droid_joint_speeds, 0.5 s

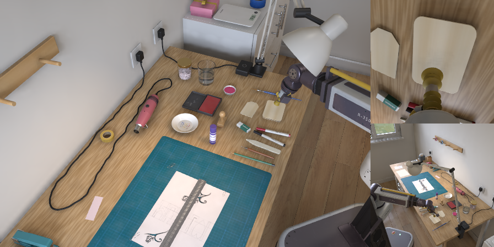R joints 79 79 12 17 11 -65 -152, 183 -532 48, 21 -22 -95, -91 32 -27, 40. Torso joints 566. Camera 854 337 1061, -20 -65 -73, -94 33 -3

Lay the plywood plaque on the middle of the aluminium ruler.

[-0.04, -0.12, 0.019, 0.019, -0.08, 0.02, 0.07, 1.00, 0.000]
